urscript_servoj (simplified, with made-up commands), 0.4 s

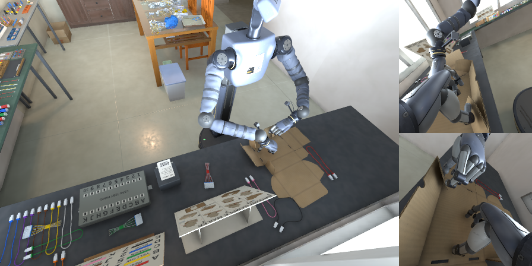R joints 46 35 -71 92 68 -48 -22, 491 -54 16, 0 1 -100, 35 94 1, 54, tips 16 -3 124, 16 88 125, 6 44 71, -10 41 63, -21 40 57. L joints 28 37 -50 101 88 -58 -43, 404 40 58, -17 -29 -94, -17 95 -26, 30, tips 16 -16 107, 16 -78 107, 6 -44 74, -10 -40 66, -21 -39 60. Torso joints 728. Base. Camera 848 -732 1012, -54 28 -80, 44 90 2
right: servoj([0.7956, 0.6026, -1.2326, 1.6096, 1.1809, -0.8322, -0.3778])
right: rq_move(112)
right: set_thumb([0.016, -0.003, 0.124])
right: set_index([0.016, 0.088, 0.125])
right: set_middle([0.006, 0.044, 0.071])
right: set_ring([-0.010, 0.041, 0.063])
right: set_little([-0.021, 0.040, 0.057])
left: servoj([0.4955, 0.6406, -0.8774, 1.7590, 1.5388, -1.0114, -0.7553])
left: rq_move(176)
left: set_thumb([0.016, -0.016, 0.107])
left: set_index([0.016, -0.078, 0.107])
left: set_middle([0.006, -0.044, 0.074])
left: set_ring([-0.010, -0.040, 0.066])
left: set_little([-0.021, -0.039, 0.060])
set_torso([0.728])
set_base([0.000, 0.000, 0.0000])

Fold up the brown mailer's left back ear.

right: servoj([0.7781, 0.5907, -1.2446, 1.5611, 1.1864, -0.8132, -0.4134])
right: rq_move(152)
right: set_thumb([0.015, 0.004, 0.125])
right: set_index([0.015, 0.090, 0.125])
left: servoj([0.5908, 0.6906, -0.7923, 1.7166, 1.5726, -1.0420, -0.7466])
left: rq_move(178)
left: set_ring([-0.010, -0.040, 0.067])
left: set_little([-0.020, -0.039, 0.060])
set_torso([0.727])
set_base([0.000, 0.000, -0.0002])
